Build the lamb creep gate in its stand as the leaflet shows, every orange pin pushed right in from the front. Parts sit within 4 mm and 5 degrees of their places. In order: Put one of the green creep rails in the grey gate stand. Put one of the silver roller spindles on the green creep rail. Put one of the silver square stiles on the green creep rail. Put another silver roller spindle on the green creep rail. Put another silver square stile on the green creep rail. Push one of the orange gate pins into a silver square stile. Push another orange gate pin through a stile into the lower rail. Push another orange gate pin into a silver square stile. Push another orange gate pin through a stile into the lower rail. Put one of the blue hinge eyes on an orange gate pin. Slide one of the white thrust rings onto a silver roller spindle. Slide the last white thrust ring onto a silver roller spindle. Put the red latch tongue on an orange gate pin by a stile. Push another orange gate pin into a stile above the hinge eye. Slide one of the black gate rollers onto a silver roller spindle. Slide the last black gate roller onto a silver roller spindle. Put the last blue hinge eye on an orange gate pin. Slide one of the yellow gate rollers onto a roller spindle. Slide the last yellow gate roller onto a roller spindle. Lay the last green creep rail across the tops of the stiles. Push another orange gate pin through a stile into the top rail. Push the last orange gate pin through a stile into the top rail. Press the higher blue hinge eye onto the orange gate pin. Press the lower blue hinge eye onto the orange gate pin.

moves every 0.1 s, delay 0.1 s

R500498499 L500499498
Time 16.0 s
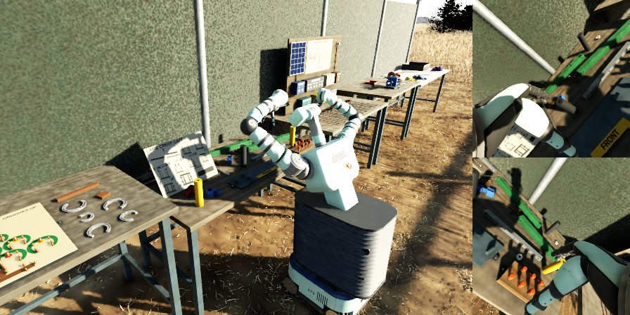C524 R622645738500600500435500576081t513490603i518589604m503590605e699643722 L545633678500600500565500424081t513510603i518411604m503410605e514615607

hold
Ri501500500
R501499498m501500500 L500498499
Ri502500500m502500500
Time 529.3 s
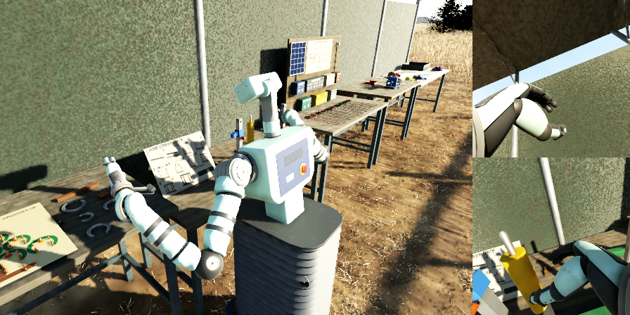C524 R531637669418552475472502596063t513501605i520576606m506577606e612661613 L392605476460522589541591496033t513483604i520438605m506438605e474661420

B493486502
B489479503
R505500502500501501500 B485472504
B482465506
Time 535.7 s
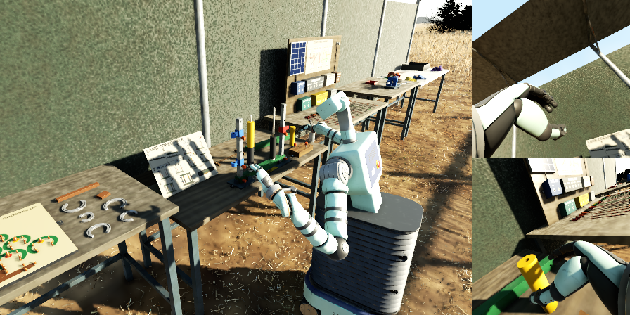C524 R621685793418542537541500591063t513502605i520576606m506577606e687679693 L512630509449522584541591501033t513483604i520438605m506438605e591696472

R500500504500503500500
hold
hold
R490504505
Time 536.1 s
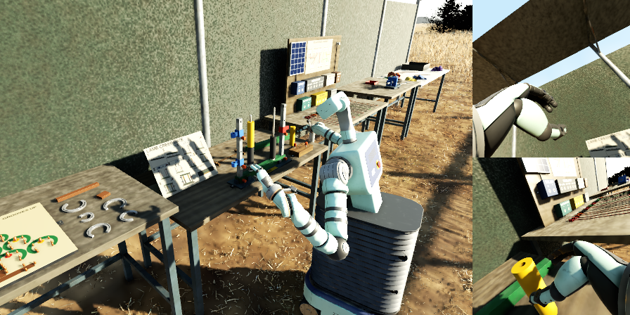C524 R621685794419542539543500590063t513501605i520576606m506577606e685679693 L512630508449521584541591501033t513483604i520438605m506438605e591696472

R481509510
R479510509
R482507507500501500500
R487505505
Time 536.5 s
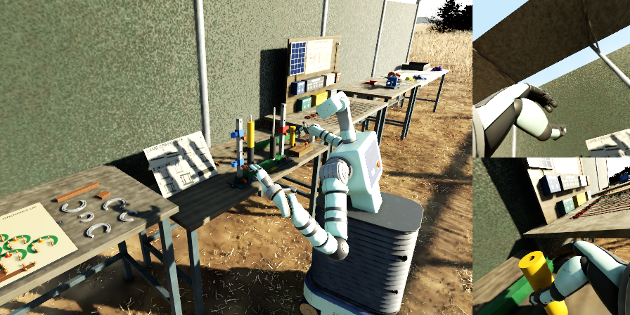C524 R612690799419543540544500590063t513502605i520576606m506577606e674679696 L512630509449522584541591501033t513483604i520438605m506438605e591696472

R492502503
R497500501
hold
hold
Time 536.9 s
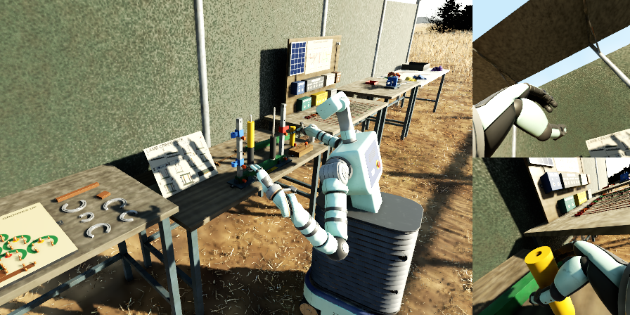C524 R610691800419542540544500590062t513502605i520576606m506577606e671679696 L512630509449521584541591501033t513483604i520438605m506438605e591696472

Rt500501500i500498500m500497500
Rt500503500i500496500m500495500
hold
Rt500503500i500496500m500495500
Rt500503500i500496500m500495500
Rt500503500i500496500m500495500
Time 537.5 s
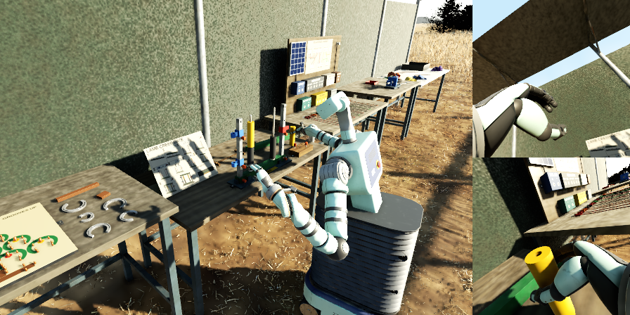C524 R610691800419542540544500590054t513505605i520572606m506571606e671679696 L512630509449521584541591501033t513483604i520438605m506438605e591696472

Rt500503500i500495500m500494500
Rt500503500i500496500m500494500
Rt500504500i500495500m500494500
Ri500495500m500499500
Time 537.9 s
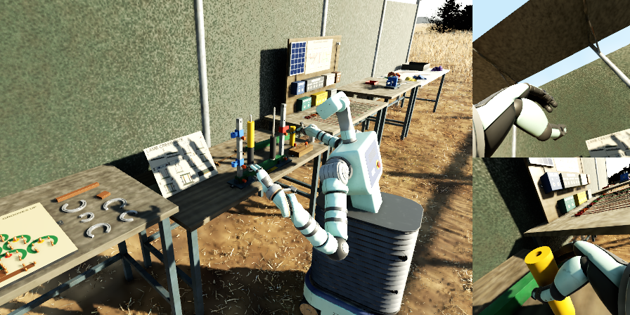C524 R610691800419542540544500590045t513508605i520566606m506564606e671679696 L512630509449521584541591501033t513483604i520438605m506438605e591696472

Rt500504500i500495500
Rt500504500i500494500
Rt500505500i500494500
Rt500502499i500498499m500497499
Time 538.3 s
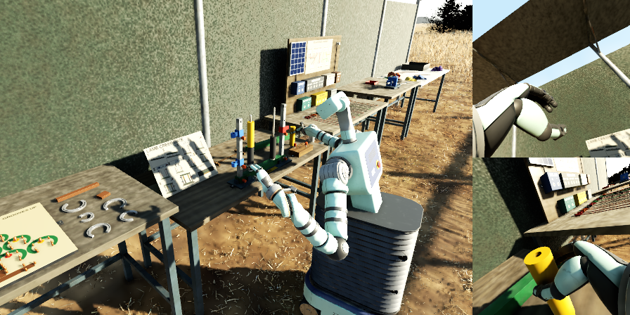C524 R610691800419542540544500590038t513511605i520561606m506564606e671679696 L512630509449522584541591501033t513483604i520438605m506438605e591696472

Rt500508499i500496499m500495499
Rt501514498i499493498m499492498
Rt501516498
Rt501516497i499491498m500492498
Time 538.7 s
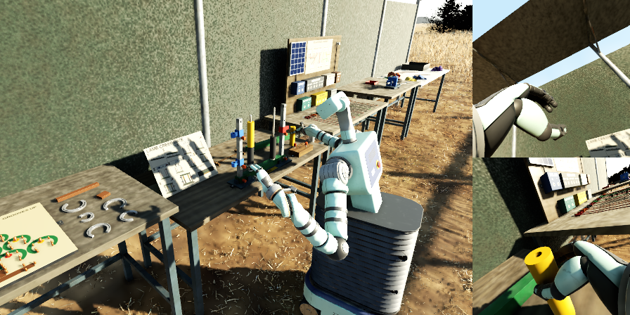C524 R610691800419542540544500590035t513513604i520560605m505562605e671679696 L512630509449522584541591501033t513483604i520438605m506438605e591696472

hold
R500497499m500492498
R500494499
R501486499
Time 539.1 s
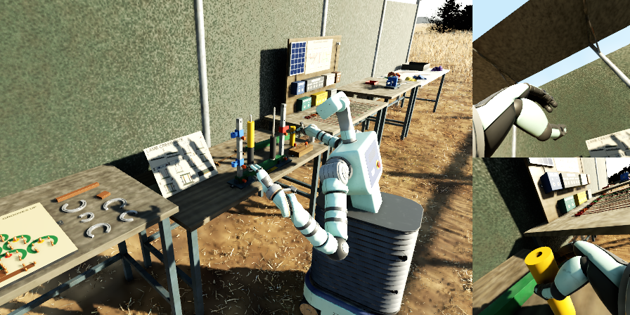C524 R610690800419543540544500590035t512513604i520559605m506562605e671679696 L512630509449522584541591501033t513483604i520438605m506438605e591696472

R501478499
R501471499
R501470499
R501481498
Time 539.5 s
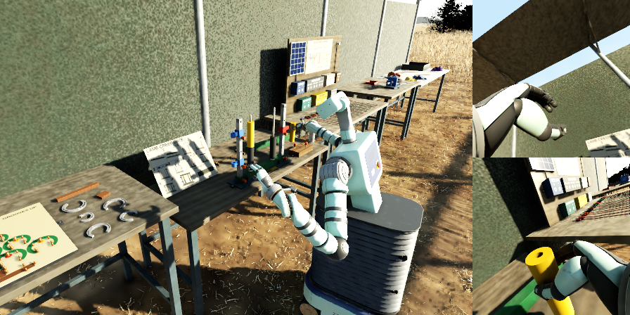C524 R610680800419543540544500590035t512513604i520559605m506561605e672675698 L512630509449521584541591501033t513483604i520438605m506438605e591696472

R501492499
hold
R501498499
R500496497
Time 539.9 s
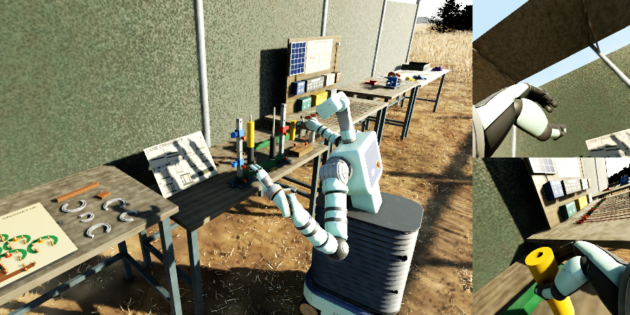C524 R610679800419542540544500590035t512513604i520559605m506561605e672675698 L512630509449522584541591501033t513483604i520438605m506438605e591696472

R498489492501501500500
R495480487503503499500
R490468480504505498500t503516497
R487459474505506498500
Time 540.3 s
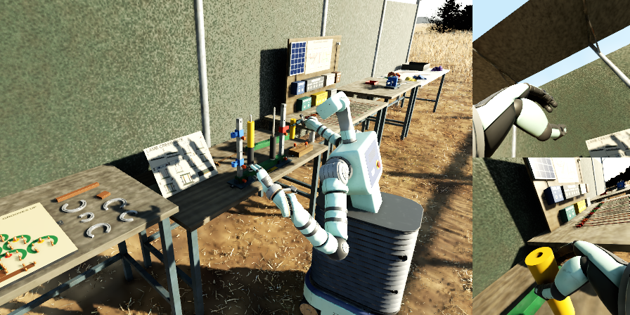C524 R608671795422543545548496588035t512513604i520559605m506561605e672677697 L512630509449522584541591501033t513483604i520438605m506438605e591696472

R487456472506506499500e492502500
R486455472506505499500
R486456472505505498500
R485456472504505498500
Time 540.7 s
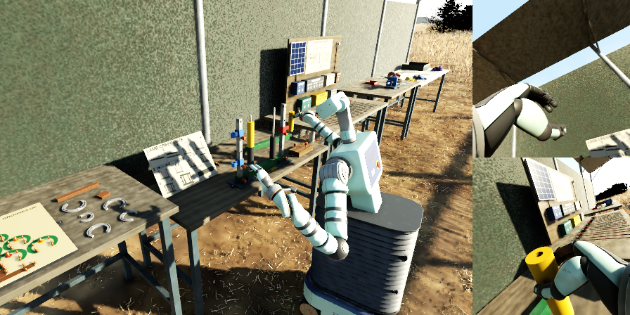C524 R601652783427540555556487582035t514513604i520559605m506561605e667677697 L512630509449522584541591501033t513483604i520438605m506438605e591696472

R485456472504504499500
R485456473504504499500e475488503
R485456473503504499500e473485503
R485456473503503499500e470484502
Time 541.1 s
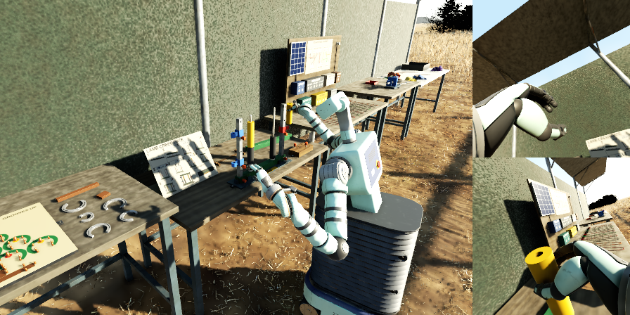C524 R594633772432539562561482577035t514513604i520559605m505561605e656673699 L512630509449522584541591501033t513483604i520438605m506438605e591696472

R485457473502502499500e469482500
R485457474502502499500
R485457473
R485457473
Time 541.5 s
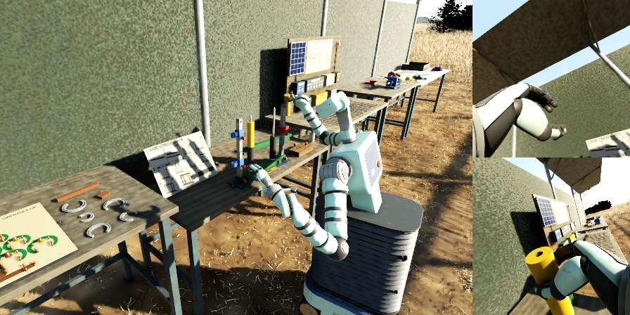C524 R587615760435538566563479575035t514513604i520559605m505561605e641664698 L512630508449522584541591501033t513483604i520438605m506438605e592696472

R485458473
R485459472500499500500e470471492
R484460471499498500500t500516497e471469490
R484460470498497501500e470468487
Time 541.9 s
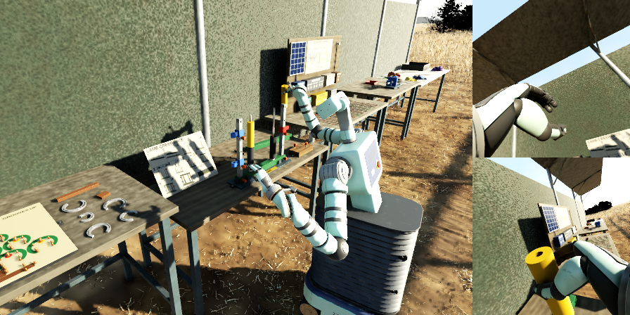C524 R579597748434539564562479576035t514513604i520559605m505561605e627651694 L512630508449521584541591501033t513483604i520438605m506438605e592696472

R484463468496496501500e471469483
R484466465495494501500
R484471462494492502500
R485479459493491503500
